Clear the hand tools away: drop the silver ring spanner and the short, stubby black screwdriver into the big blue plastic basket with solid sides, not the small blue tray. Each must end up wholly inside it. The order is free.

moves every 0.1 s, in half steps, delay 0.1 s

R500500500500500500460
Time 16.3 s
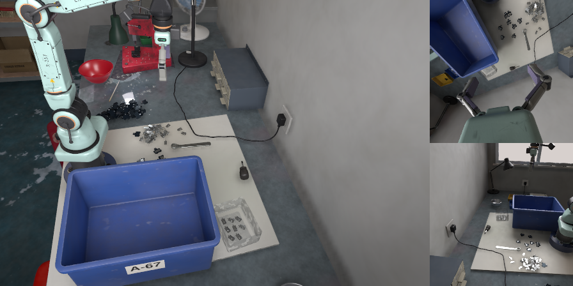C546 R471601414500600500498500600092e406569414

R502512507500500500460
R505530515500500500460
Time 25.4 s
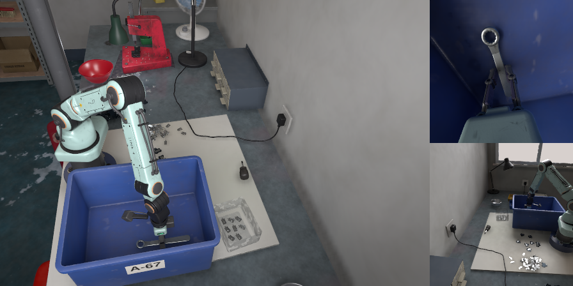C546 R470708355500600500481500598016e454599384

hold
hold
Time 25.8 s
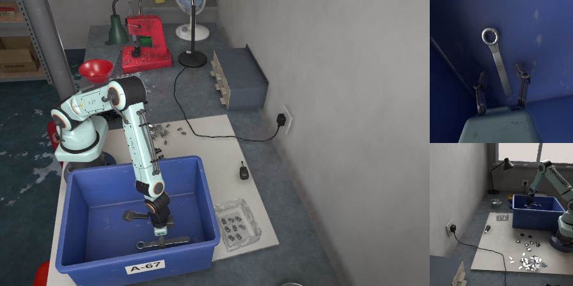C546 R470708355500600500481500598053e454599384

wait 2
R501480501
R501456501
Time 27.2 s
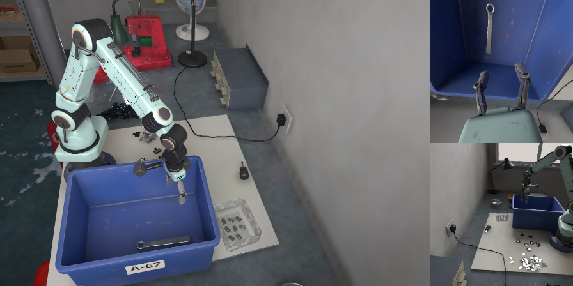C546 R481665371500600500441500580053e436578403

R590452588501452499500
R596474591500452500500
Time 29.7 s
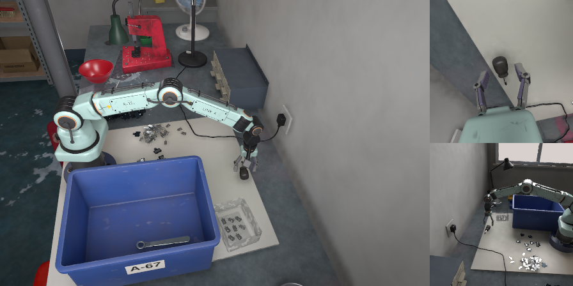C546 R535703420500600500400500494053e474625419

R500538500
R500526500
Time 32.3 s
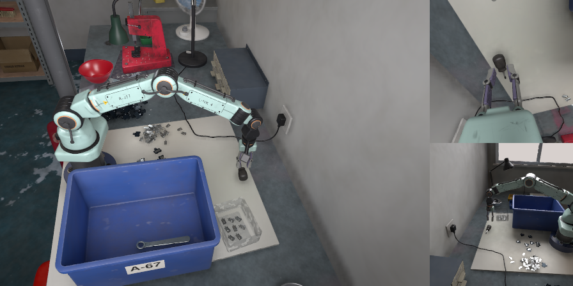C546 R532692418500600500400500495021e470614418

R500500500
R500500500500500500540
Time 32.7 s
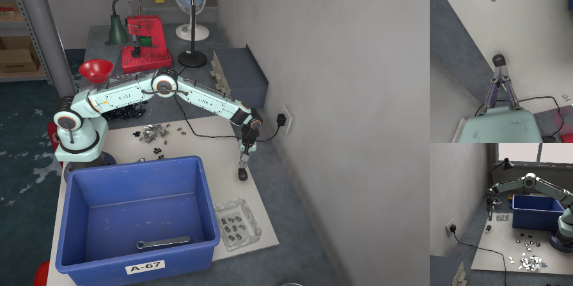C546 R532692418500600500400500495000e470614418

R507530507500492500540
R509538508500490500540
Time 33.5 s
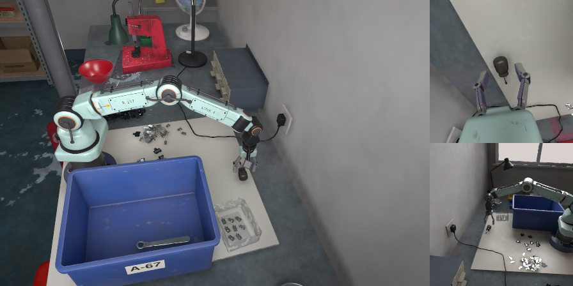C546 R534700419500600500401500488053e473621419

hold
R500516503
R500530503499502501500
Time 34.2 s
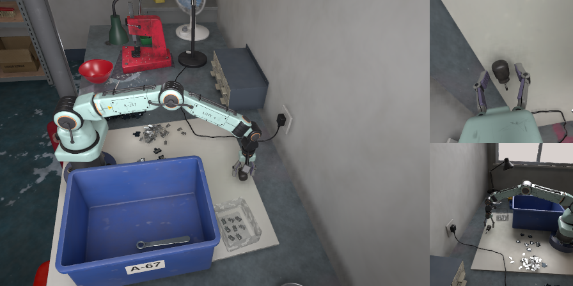C546 R534707419500600500401500490053e474626419

hold
hold
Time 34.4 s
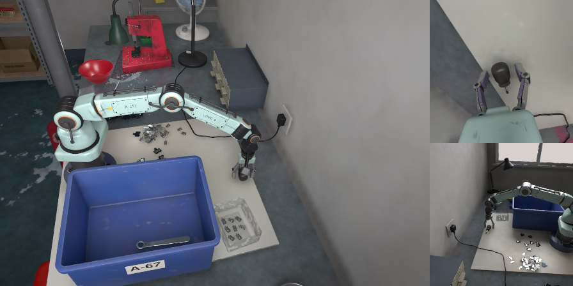C546 R534709419500600500401500490053e474628419

hold
R500500500500500500460
R500500500500500500460
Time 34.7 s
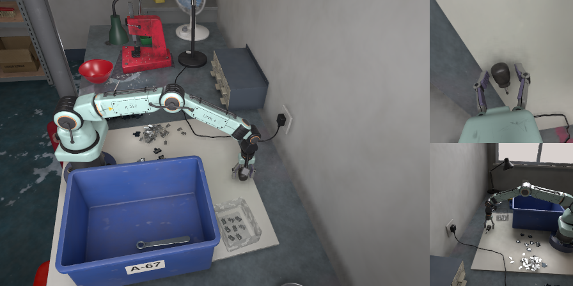C546 R534709419500600500401500490053e474628419

R500500500500500500460
R500500500500500500460
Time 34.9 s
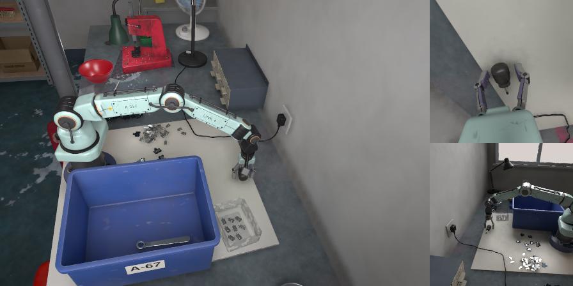C546 R534709419500600500401500490046e474628419

R500500500500500500466
hold
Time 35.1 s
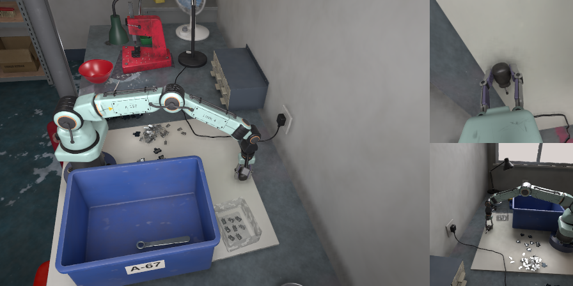C546 R534709419500600500401500490033e474628419

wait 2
R499482499
R499462499
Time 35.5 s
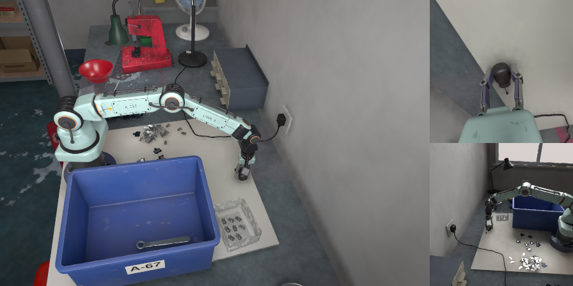C546 R534709419500600500401500490033e474628419

R495430493
R491412489
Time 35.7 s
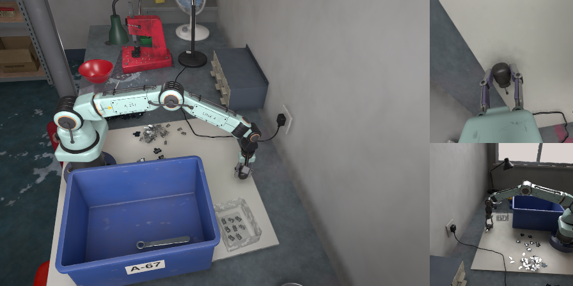C546 R534704419500600500401500490033e473624419

R487416485
R487436488
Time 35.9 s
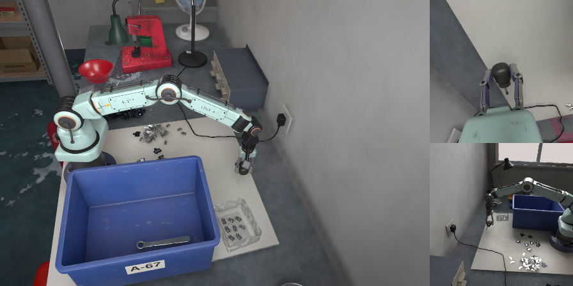C546 R533696418500600500401500490033e471618419

R491464492
R496484496
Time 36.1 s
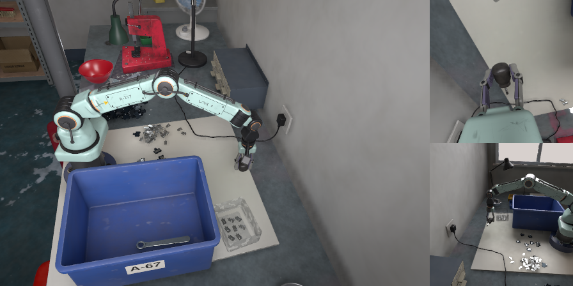C546 R531692417500600500401500490033e470614419

hold
hold
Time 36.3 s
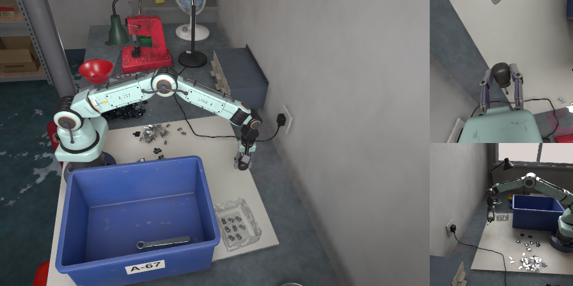C546 R531692417500600500401500490033e470614419

hold
R494482495
R485462486
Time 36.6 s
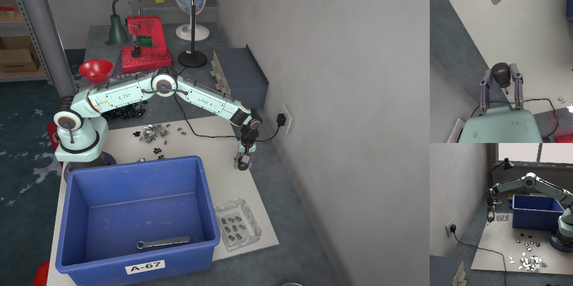C546 R531691417500600500401500490033e470614418

R472432471
R459412459
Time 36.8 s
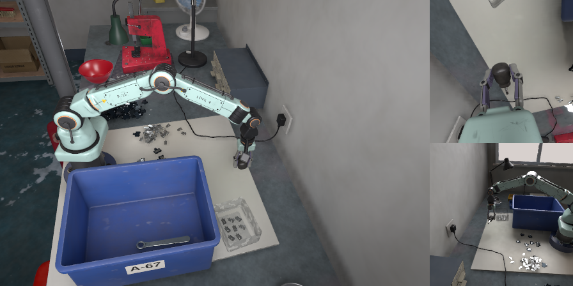C546 R530688416500600500401500490033e469612418

R444398448
R437398442
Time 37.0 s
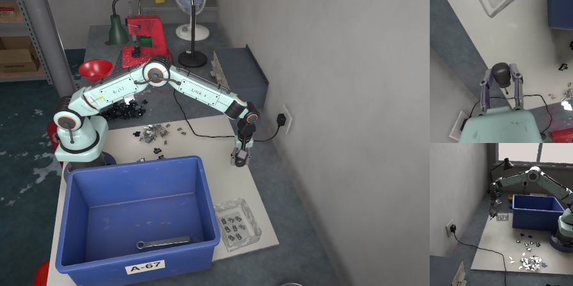C546 R525678411500600500401500490033e464602417

R428404436
R422412431
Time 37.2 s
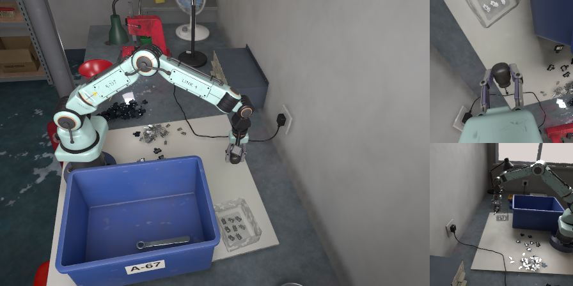C546 R521671407500600500401500490033e461598416

R416422426
R412432422
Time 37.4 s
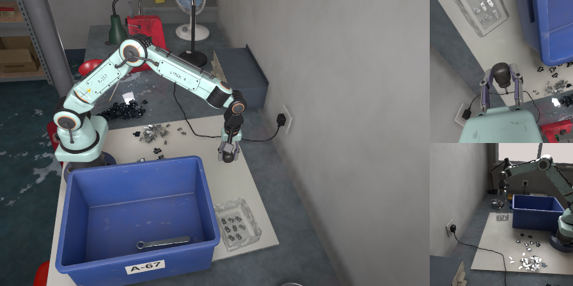C546 R514664401500600500401500490033e455591415

R407448417
R402462415
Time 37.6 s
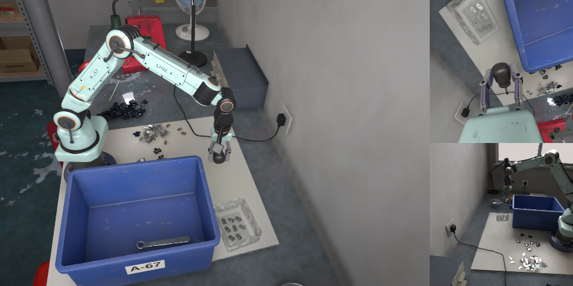C546 R504657392500600500401500490033e446583413

R397486414
R399508415
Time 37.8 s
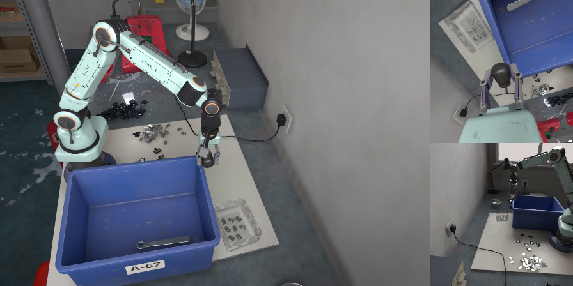C546 R496655385500600500401500490033e440579413

R405540420
R414566429
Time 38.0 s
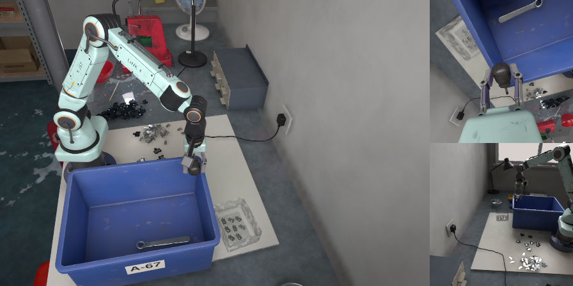C546 R489656379500600500401500490033e438578412

R430592443500500500500
R446610458
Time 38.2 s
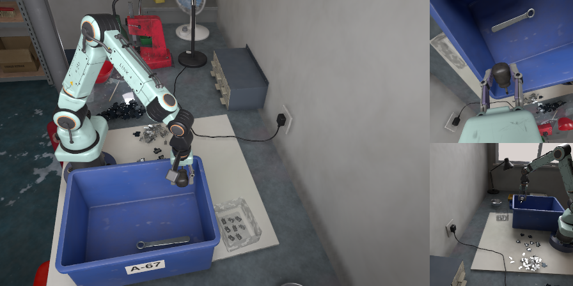C546 R480665372500600500401500490033e439578410

R465624473
R477630484
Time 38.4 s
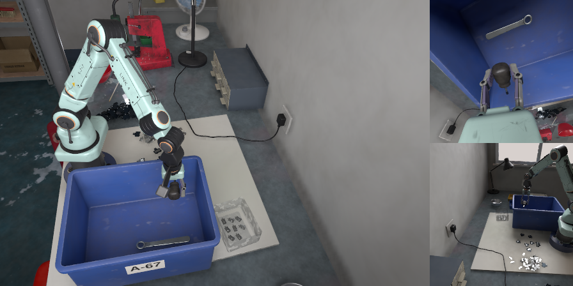C546 R477672370500600500401500490033e441580409

R488630492
R493628496
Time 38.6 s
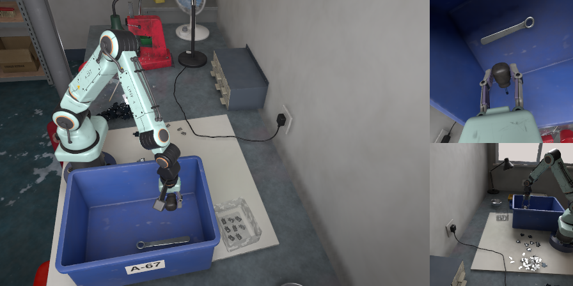C546 R475687368500600500401500490033e450587406

R497614500
R499596501
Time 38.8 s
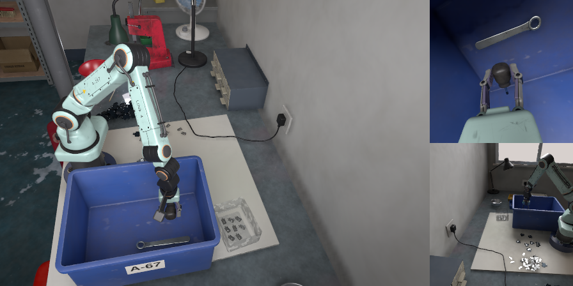C546 R475695368500600500401500490033e454590405

R500566500
R500542500
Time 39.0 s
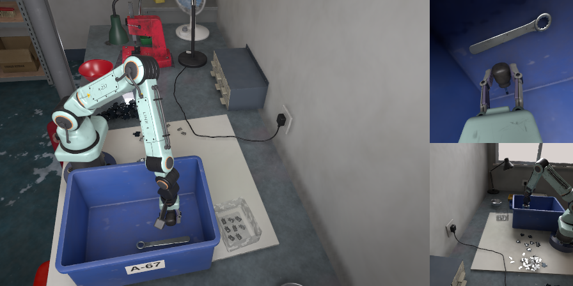C546 R475705368500600500401500490033e460599402

R500522500
R500512500500500500523
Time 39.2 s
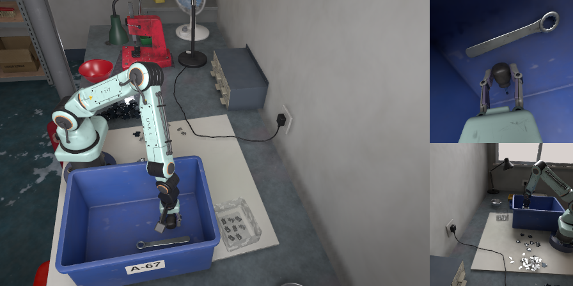C546 R475707368500600500401500490033e462601402

hold
R500500500
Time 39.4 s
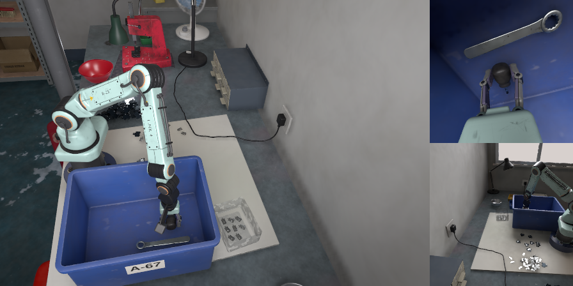C546 R475708368500600500401500490038e462601402

hold
hold
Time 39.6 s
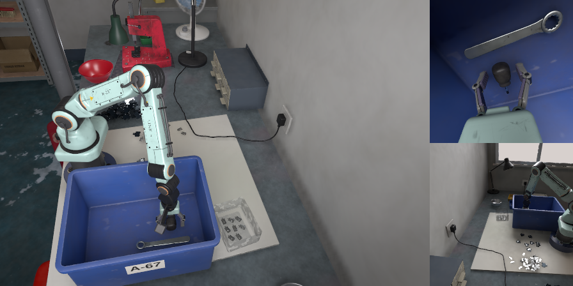C546 R475708368500600500401500490056e462601401

hold
R500482500
R500462500500500500536
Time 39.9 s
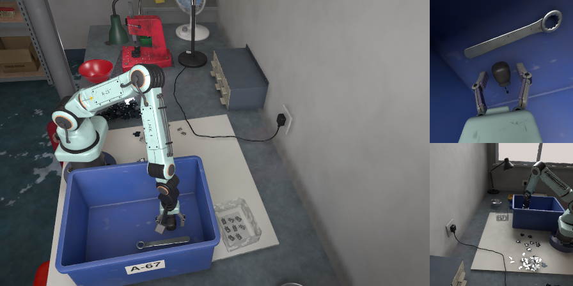C546 R475708368500600500401500490056e462601402

R500428500
R500402500
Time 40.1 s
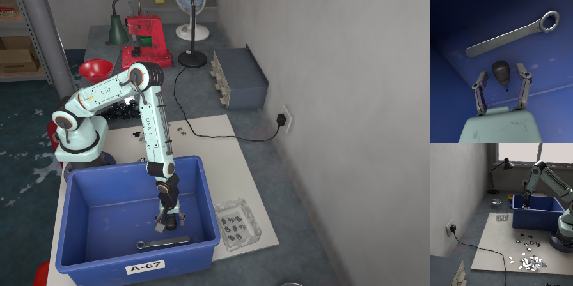C546 R475704368500600500401500490056e459597403

R500382500
R500374500
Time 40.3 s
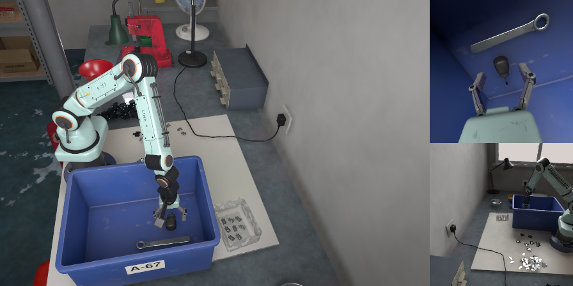C546 R475695368500600500401500490082e453590405

R500372500
R500372500
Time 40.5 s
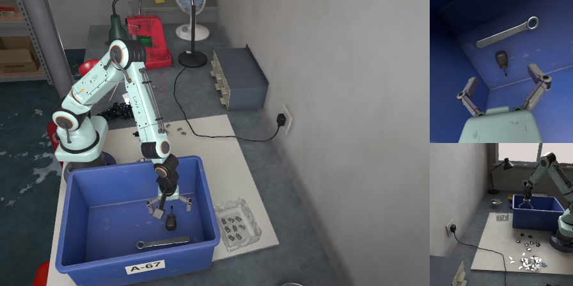C546 R475684368500600500401500490092e447584407

R500376500
R500382500
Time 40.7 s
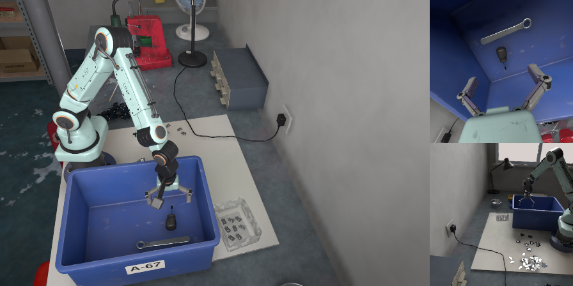C546 R475673368500600500401500490092e440579408

R500406500
R499434499
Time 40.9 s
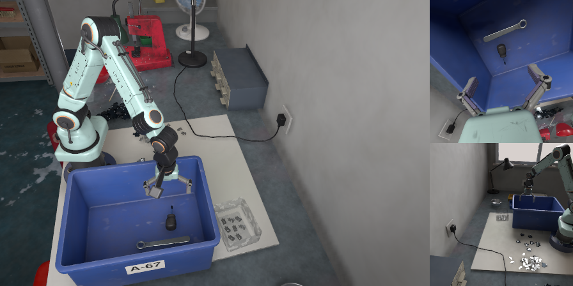C546 R475663369500600500401500490092e434576409

R500466500
hold
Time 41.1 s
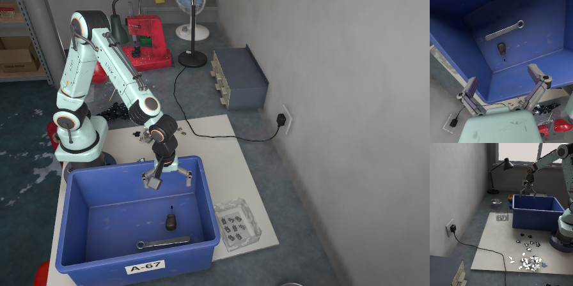C546 R475658368500600500400500490092e433576409

hold
R500500500
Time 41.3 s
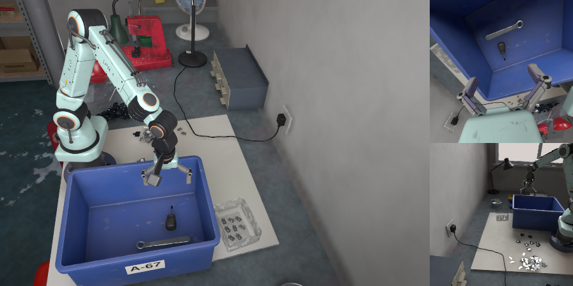C546 R475657368500600500400500490092e432575410

hold
hold
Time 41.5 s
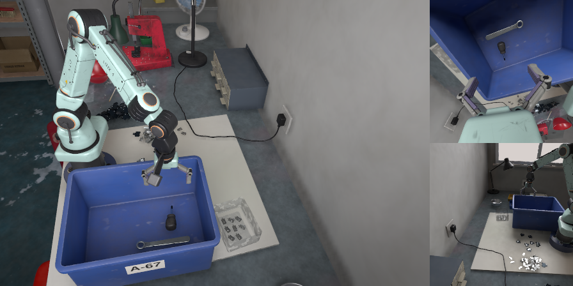C546 R475657368500600500401500490092e432575410

hold
hold
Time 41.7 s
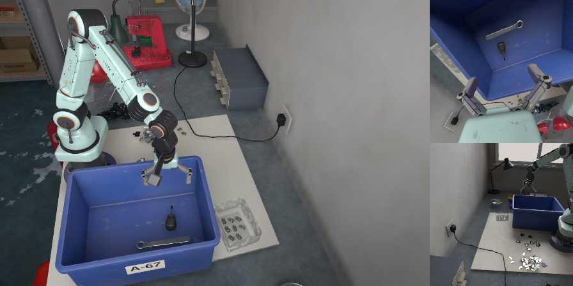C546 R475657368500600500401500490092e432575409

hold
hold
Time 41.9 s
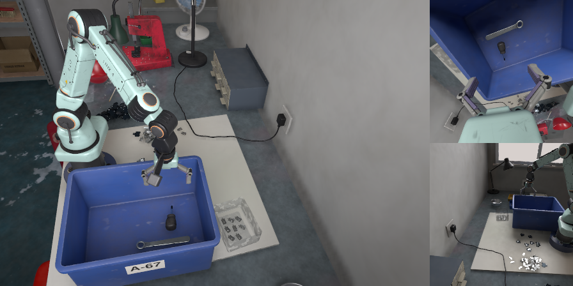C546 R475657368500600500401500490092e432575410

hold
hold
